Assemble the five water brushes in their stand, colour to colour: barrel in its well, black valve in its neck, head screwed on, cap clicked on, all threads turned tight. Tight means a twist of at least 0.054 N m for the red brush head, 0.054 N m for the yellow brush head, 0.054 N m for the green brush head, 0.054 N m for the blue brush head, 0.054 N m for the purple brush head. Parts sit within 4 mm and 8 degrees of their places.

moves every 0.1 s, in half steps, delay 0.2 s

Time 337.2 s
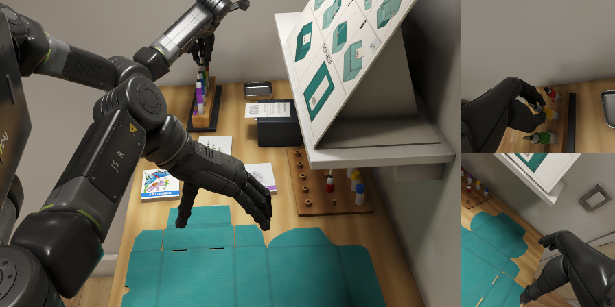C532 R494631424500600500600500509096t515488623i521606624m504606625r487607622l472604602e449593345 L477664640500600501553501415007t515464624i524441625m506442625r490460560l479460555e436640566

L498498499498570501500t501487495m500506497r500499498l500499498
L498496499500592500500t501487496i498508498l500499498
L496496499499602498500t501488496i498507497m500505498r499499498e421540516
L496496499499606498500r499499499l500499499
L496498499500606500500i498507497
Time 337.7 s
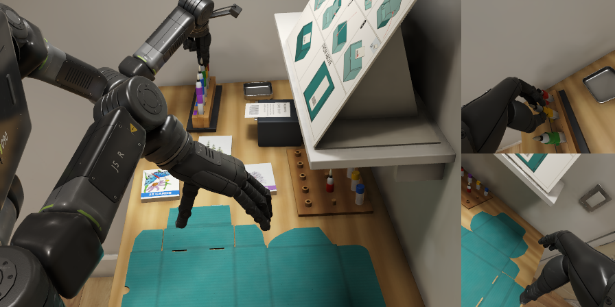C532 R494631424500600500600500509096t515488623i521606624m504606625r487607622l472604602e449593345 L477664640499600500502500400008t515465624i524441625m506442625r490459558l479459552e427648566

L498498499500608500500r500498499
L498498501499608498500t501486495i498508497
L498496501499606498500t501485495m500506497
L498496501499606498500
L498498501498606499500i498509497
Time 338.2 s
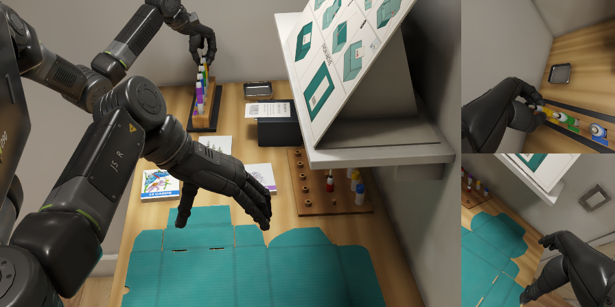C532 R494630424500600500600500509096t515488623i521606624m504606625r487607622l472604602e449593345 L477664640499600501414500449008t515465624i524441625m506442625r490457556l478458551e409648577

L498498501498602499500t500492498i499505499m500504499
L499496498498588501500t500499500i500501500m500501500
L499496498500558500500t500501500i500499500m500499500
L499496498499512498500t500501500i500498500m500498500
L499496496499472498500t500502500m500497500
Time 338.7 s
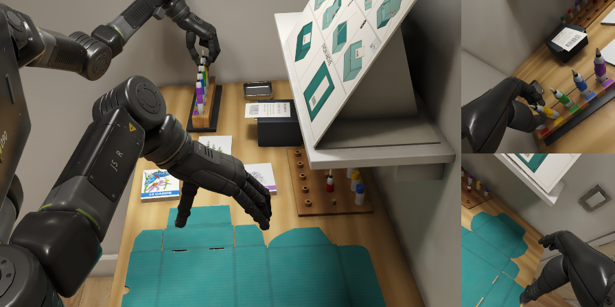C532 R494630425500600500600500509096t515488623i521606624m504606625r487607622l472604602e449593345 L477664640500600500403500526011t515466624i524440625m506441625r490457556l478458551e412631589

L499498496500446500500i500498500m500497500e482552474
L499498496500428500500t500505500i500495500m500494500r500501502l500501501
L499498498500412500500t500505500r500501504l500501503
L499498498500404500500r500503505l500501503
L501498498500402500500r500501506l501501506e514544454
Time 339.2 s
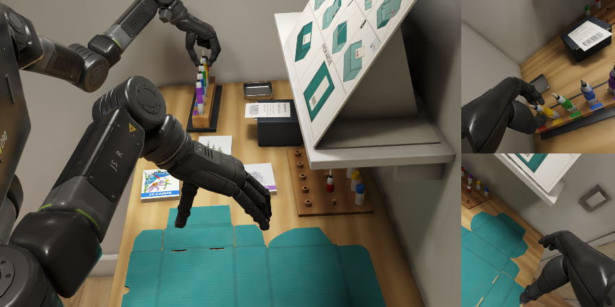C532 R494630424500600500600500509096t515488623i521606624m504606625r487607622l472604602e449593345 L477664640500600500401500485019t515470624i524435625m506436625r490458557l478459552e408640584

L501498496500398500500r500500504l501501505
L503496495500400500500r500499503
L503496497500400500500r500500502
L503498497500400500500l500501501
L501498498501402502500r500501501
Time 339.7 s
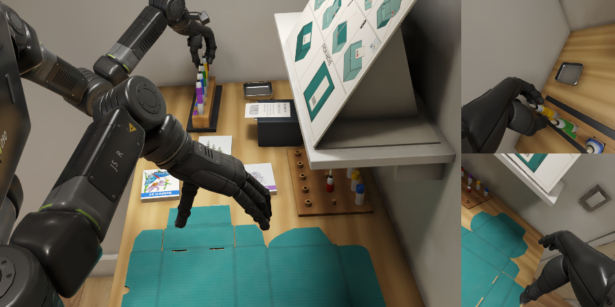C532 R494630424500600500600500509096t515488623i521606624m504606625r487607622l472604602e449593345 L477664640501600500450500414024t515473624i524433625m506433625r490459564l479460558e412651573

L501498498499402502500r500501501
L502496499499404502500t500495500i500505500m500505500
L502498499501416502500
L501496498501438502500t500495500i500505500m500505500
L499496498500468500500t500496500i500505500m500505500
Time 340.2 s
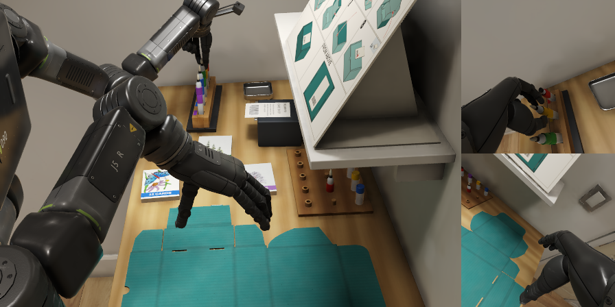C532 R494631424500600500600500509096t515488623i521606624m504606625r487607622l472604602e449593345 L477664640500600500540500408017t515469624i524437625m506437625r490460566l479461559e432643567

L498496499500490500500t500498499i500502499m500501499
L498498499t500492497i499504498m500504498r500499498l500499499
Lt501484495i499507498m500506497r500500497l501500497
Lt502482494i499508498m500508497r500500497l501499497
Lr500500497
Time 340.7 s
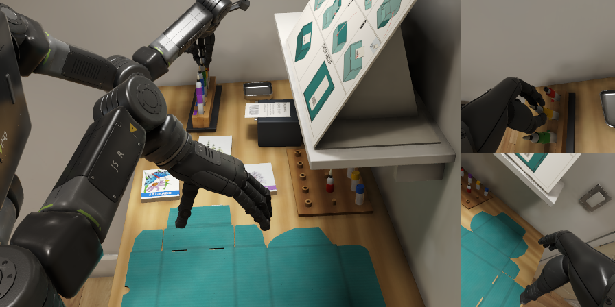C532 R494631424500600500600500509096t515488623i521606624m504606625r487607622l472604602e449593345 L478664640500600500552500415010t515465623i524440625m506440624r490460564l479461558e436640567

Li498509497m500509497r500500497l501500498
Lr500500497l500500498
Lr500500497l500500498
L498498499500502500500
L498498499500524500500r500499497l500499498
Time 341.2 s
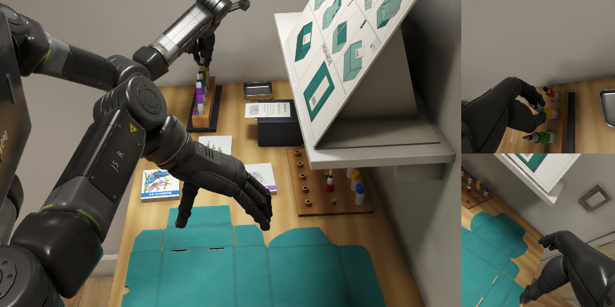C532 R494631424500600500600500509096t515488623i521606624m504606625r487607622l472604602e449593345 L478664640500600500552500415008t516464624i524441625m506441625r490460560l479460555e436640567

L498498499500554500500
L498498499500580500500t501485495m499508496l500499498
L498498499500596500500
L498498499499604498500t501486495r499499499l500499499e421534520
L496496499499604498500
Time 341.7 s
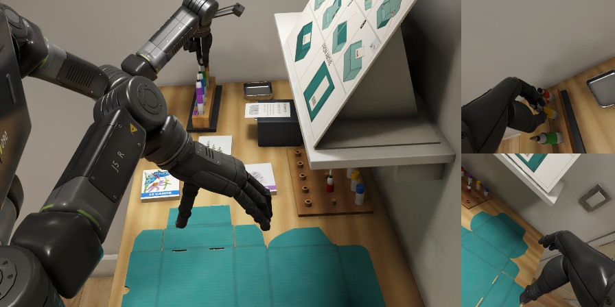C532 R494631424500600500600500509096t515488623i521606624m504606625r487607622l472604602e449593345 L478664640499600500512500401008t516464624i524441625m506441625r490459557l479459552e429646567

L498496501500606500500t500485495m500507497r499499499l500499499
L498498501500606500500
L498498501499606498500
L498498501499606498500
L500498500499606498500
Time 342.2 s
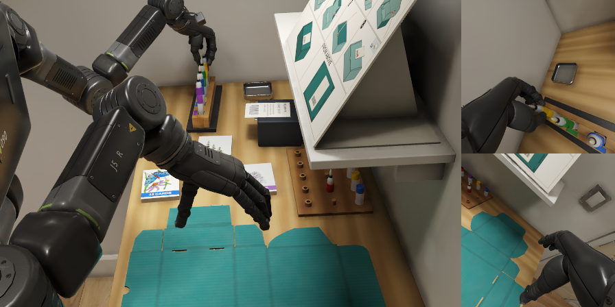C532 R494630424500600500600500509096t515488623i521606624m504606625r487607622l472604602e449593345 L477664640499600500420500440008t516464624i524441625m505442624r490458556l478458551e409649576

L500496500498604501500t500487496i499507498m500505498r500499500
L500496500498596501500t500495498i499503499m500502499
L498496501499582498500t500501500i500499500m500499500r500501500
L498496499499540498500t500501500m500499500r500501500
L497496497500492500500t500501500i500498500m500498500
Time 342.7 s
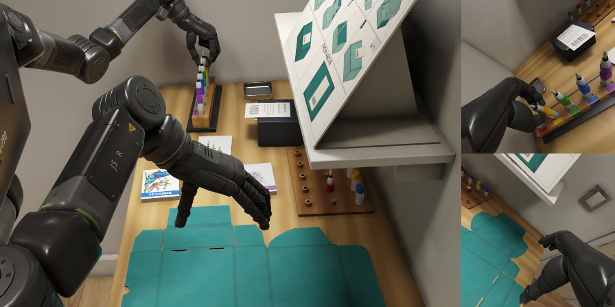C532 R494630425500600500600500509096t515488623i521606624m504606625r487607622l472604602e449593345 L477664640499600500401499516009t516465624i524440625m505442624r490457556l478458551e409635587

L497498497500458500500t500502500i500498500m500498500e481546478
L497498497500438500500t500504500i500496500m500495500l500500501
L499498496500422500500t500505500i500495500m500494500r500501504l500501501
L501498498500408500500t499505500r500501503l501502505
L501498498500402500500m501498501r500501507l501503505e502552454
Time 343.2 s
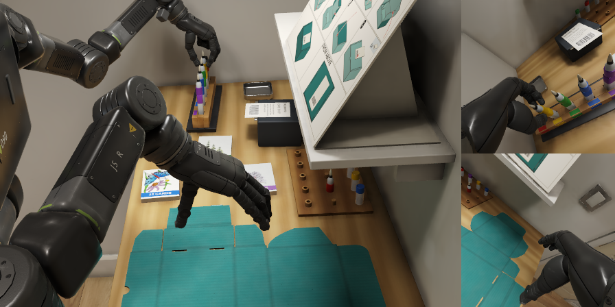C532 R494630424500600500600500509096t515488623i521606624m504606625r487607622l472604602e449593345 L477664640500600500401500487019t516470624i524435625m505436625r490459557l478458551e407641584

L501498498500400500500m501499501l501502505
L501498498500400500500r500500503l500500503
L501496498500402500500r500500502l500500503
L501496496500400500500r500500502
L503498497501398502500r500500502
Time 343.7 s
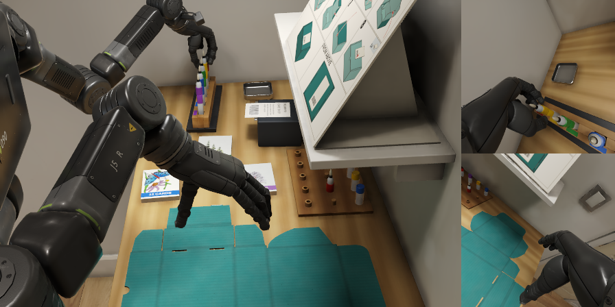C532 R494630424500600500600500509096t515488623i521606624m504606625r487607622l472604602e449593345 L477664640500600500440500420025t515473624i524433625m506433625r490460563l478461558e409650575

L503498497501398502500r500500502
L502498499501402502500t500499500i500502500m500502500
L501498498501410502500t500496500i500505500m500506500
L501496498501424502500i500505500
L499496498501450502500t500496501i500506500m500506500
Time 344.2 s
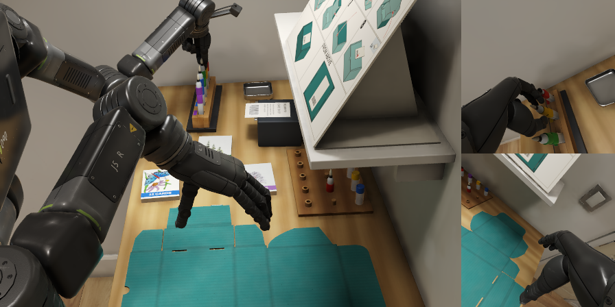C532 R494631424500600500600500509096t515488623i521606624m504606625r487607622l472604602e449593345 L477664640501600500532500405021t515472624i524435626m506435626r490460566l478461559e430645567

Lt500497501i500505500
Lt500496500
Lt500496499i499503499m500503499
Lt501490496i499505498m500506497r500499498l501500498
Lt501487496i498507498m499507497r500500497
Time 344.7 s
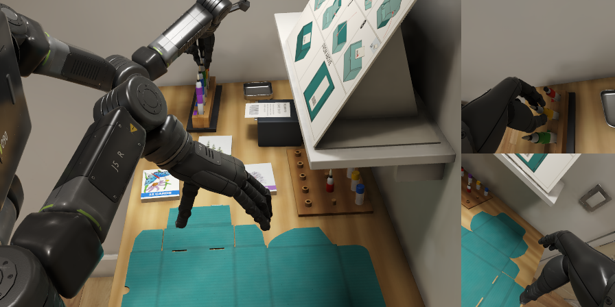C532 R494631424500600500600500509096t515488623i521606624m504606625r487607622l472604602e449593345 L477664640500600501552501415012t515468625i524441626m506441626r490460566l478461559e435640567

Lt501488496i499506498l501499497
Lt501487496i499507498m499506498r500500497
Lr500500497l501500498
Lr500500497l500500498
L498496499500504500500t501486495i498508497m500506497r500500497l500500498
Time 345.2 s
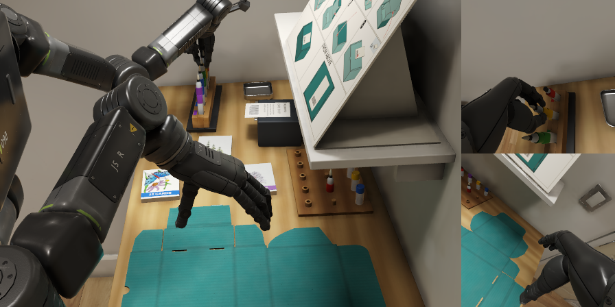C532 R494631424500600500600500509096t515488623i521606624m504606625r487607622l472604602e449593345 L477664640500600501552501415009t515466624i524442625m506443625r490460562l479460556e435640567

L498498499499528498500t501483494i498509496m500508496l500500498
L498498499499556498500r500499497l500499498
L498498499500580500500t501482494i498510497m500509496l500499498
L498496499500594500500t501485495i498508497m500507497r500499498l500499498
L498498499500600500500t501488496i498507498m500506498r500499498
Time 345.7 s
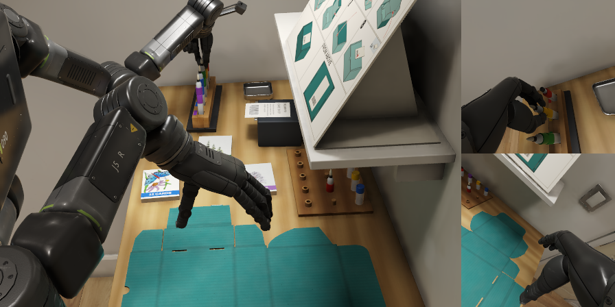C532 R494631424500600500600500509096t515488623i521606624m504606625r487607622l472604602e449593345 L477664640500600500528500404008t515466624i524442625m506443625r490459558l479460553e430644567

L498498499500600500500t501487496l500499499
L498498499500600500500t501485495i498509497m500507497r500499499
L498498499500602500500t501483494i498510496m500508496r499498499
L498498501499602498500t501482494i498511496
L498498499498598499500
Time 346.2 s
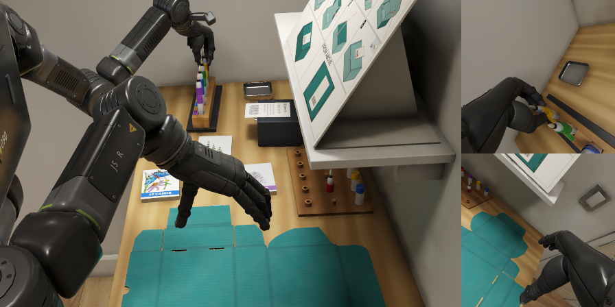C532 R494630424500600500600500509096t515488623i521606624m504606625r487607622l472604602e449593345 L477664640499600501443500418008t516466624i524442625m506444625r490458556l478458551e413651572

L498496499498576499500t500482494m499506497
L499496498500554500500
L499496498500544500500t497483494
L499498496498540501500
L498498499498540501500
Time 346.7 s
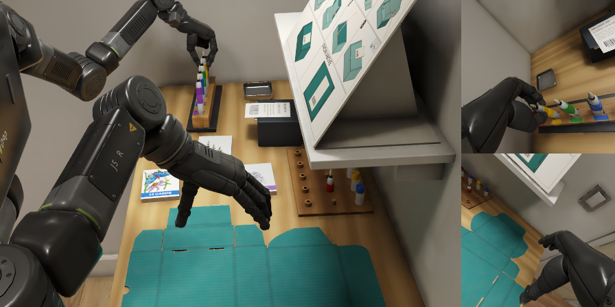C532 R494630425500600500600500509096t515488623i521606624m504606625r487607622l472604602e449593345 L477664640500600501404500474007t518465624i525441626m505446624r490457556l478458551e406644581

L498498499500538500500
L497496497500530500500t495484494i497513495
L499496496500520500500
L499498496500516500500
L499496496500514500500i497514495m501503499
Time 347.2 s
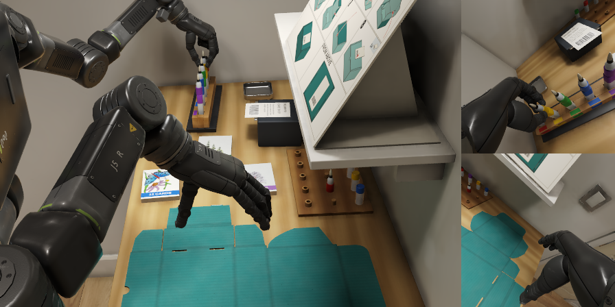C532 R494631424500600500600500509096t515488623i521606624m504606625r487607622l472604602e449593345 L477664640500600501400500504006t518464624i525440626m505446624r490457556l478458551e408638586

L499496496498514501500
L499496498500498500500
hold
hold
hold
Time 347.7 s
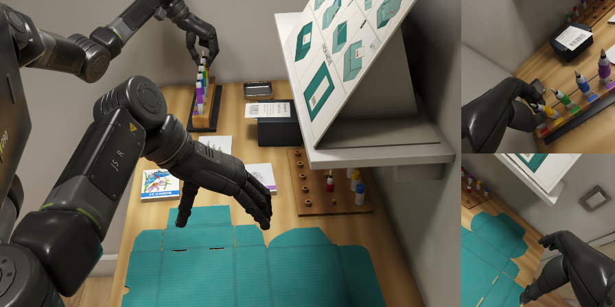C532 R494631425500600500600500509096t515488623i521606624m504606625r487607622l472604602e449593345 L477664641501600501401500510006t516464624i525440626m506447624r490457556l478458551e409636587

hold
Lt498487495i497513495m500501499
Lt499495498i499506498
Lt501500500i500499500m500499500
Lt501501500m500499500
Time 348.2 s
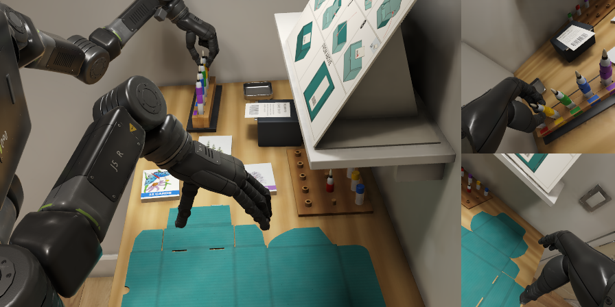C532 R494630424500600500600500509096t515488623i521606624m504606625r487607622l472604602e449593345 L477664641501600501401500510006t514464624i524440626m506447624r490457556l478458551e409636587

Lt501501500i500498500m500498500
Lt500502500i500498500m500497500
Lt500504500i500496500m500494501
Lt500507500i499495499m500488501r500501502l500501501
Lt500505500i499497499m500490501r500502506l501502505
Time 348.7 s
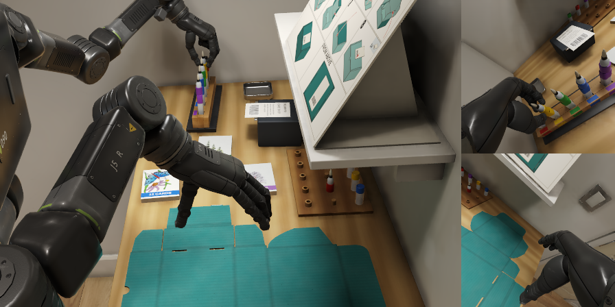C532 R494630424500600500600500509096t515488623i521606624m504606625r487607622l472604602e449593345 L477664640500600501401500510012t515467624i525437626m506444624r490457556l478458551e409636587

Lm500494500r500502504l500502504
L499498498m500499500r500501506l501501506
L499498496500488500500r500501505
L501498496500472500500r500501505l501501504
L501498496500454500500r500500502l500500502
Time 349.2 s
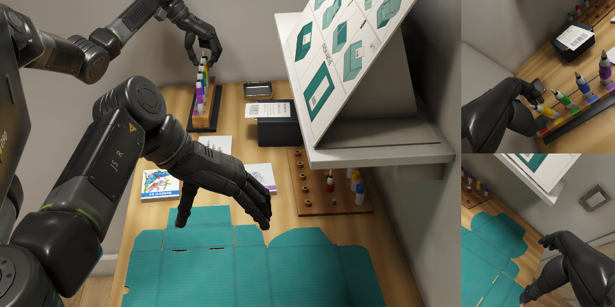C532 R494630424500600500600500509096t515488623i521606624m504606625r487607622l472604602e449593345 L477664640500600501400500509024t515473624i524433625m506433625r490459562l478461557e409636587

L501498496500438500500r500500501l500500501
L499496496500422500500
L499496496500410500500i500501500e506546457
L501498498501412498500t500496500i500504500m500504500
L503498497501422498500
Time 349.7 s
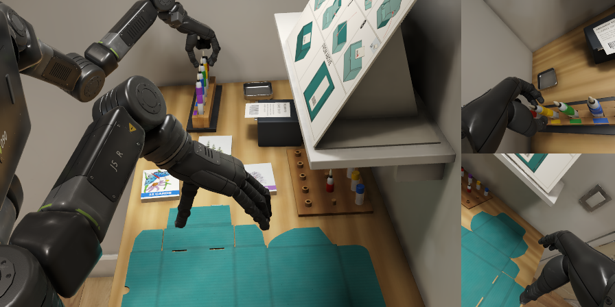C532 R494630424500600500600500509096t515488623i521606624m504606625r487607622l472604602e449593345 L477664640500600500413500450024t515473624i524433625m506434625r490460566l478461560e406647579

L501496498500452500500i500505500m500504500
L501496498500480500500t500497500i500505500m500504500
Lt500497500i500505500m500504500
hold
Li499500500m500499500
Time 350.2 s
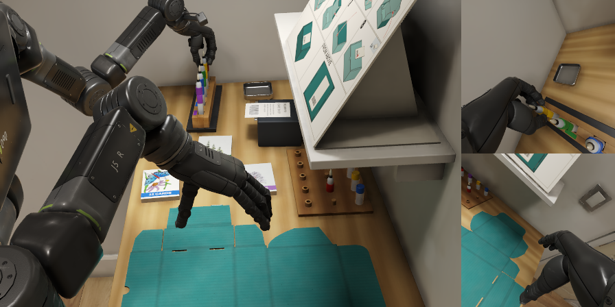C532 R494631424500600500600500509096t515488623i521606624m504606625r487607622l472604602e449593345 L477664640501600501438501421014t515468624i524440625m506439625r490460566l478461560e410650574

L499498498501506502500t501494498i499503499m500502499r500500499l501500499
L499498498501522502500t502486495i499507497m500506497r500500497l501500497
L498498499500536500500t502480493i498511496m500510496
L498498501500540500500r500500497
L498498501500542500500r500500497l501500498
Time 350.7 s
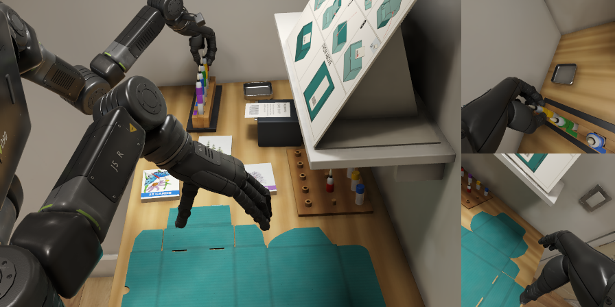C532 R494631424500600500600500509096t515488623i521606624m504606625r487607622l472604602e449593345 L477664640500600501430501428009t515465623i524441625m506441624r490460564l479461558e409650575

L499496498500542500500i498511496l501500498
L499496498500542500500r500500497l500500498
L499496498500540500500t499483493r500499497l500500498
L499496498500540500500
L499496498500540500500r500499498l500499498
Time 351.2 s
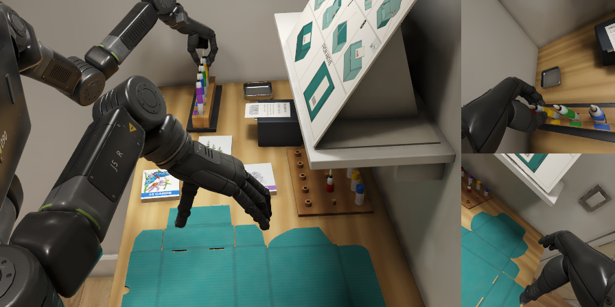C532 R494630424500600500600500509096t515488623i521606624m504606625r487607622l472604602e449593345 L477664640500600501407500462008t518465623i524441625m506442624r490460559l479461554e405645581

L499496498500542500500
L499496498500542500500
L499496498500490500500t496486495i498511496m500504498r500499498l500499499
Lt495486495m500503498
Lr500499499l500499499
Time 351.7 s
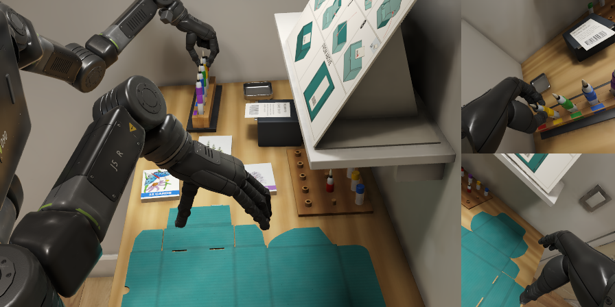C532 R494630425500600500600500509096t515488623i521606624m504606625r487607622l472604602e449593345 L477664640500600501401500486008t518465623i524440625m506444624r490459557l478459552e406641584

Lr500498499
hold
L499498498500502500500t498483494i498512496m500505498
L499496498500514500500
L499496498500524500500t498482494i498513496m500506498
L499498498500528500500t498482493
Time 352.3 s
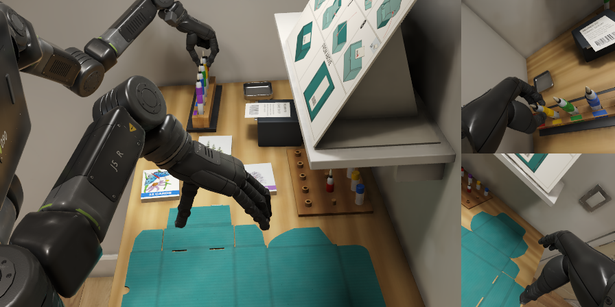C532 R494630424500600500600500509096t515488623i521606624m504606625r487607622l472604602e449593345 L477664640500600501402500482008t516465623i524440626m506443624r490457556l478458551e405641584

L499498496500526500500
L499498496500516500500
Lt501481493i496516494m500505498
hold
hold
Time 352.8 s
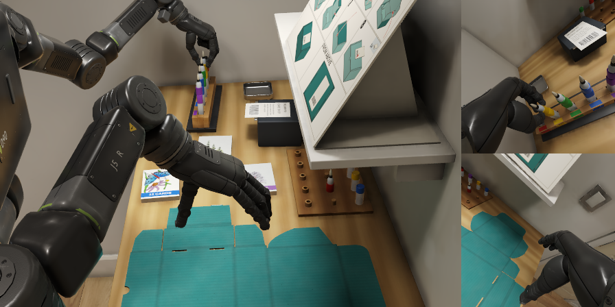C532 R494630425500600500600500509096t515488623i521606624m504606625r487607622l472604602e449593345 L477664640501600501400501499005t512463623i525440626m506446624r490457556l478458551e406638586

L499498498500490500500t503488496i498511496m500502499
L499498498500478500500t501497499i500503499m500501500
L499498496500468500500t501500500i501501500
L499498496500464500500t500499500i500501500m500501500
L501498498500466500500
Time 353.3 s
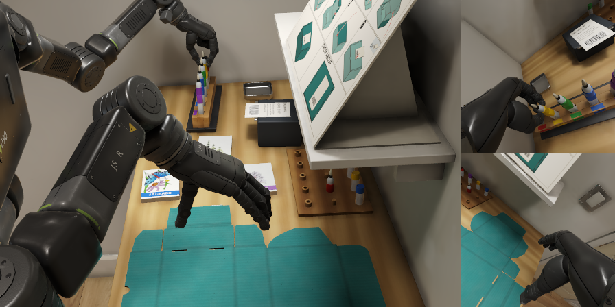C532 R494630424500600500600500509096t515488623i521606624m504606625r487607622l472604602e449593345 L477664640500600501401501488006t511464623i524440626m506446624r490457556l478458551e406640585

L501498498502472499500t500498499i499500499m500500499
L499498498502484499500t501503499i500496499m500495499
L499496498500494500500t502511500i500489499m500486500r500502504l500501501
Lt504513501i500489499m500483501l501502505
Lt503508501i499495500m500490501r500502507l500501504
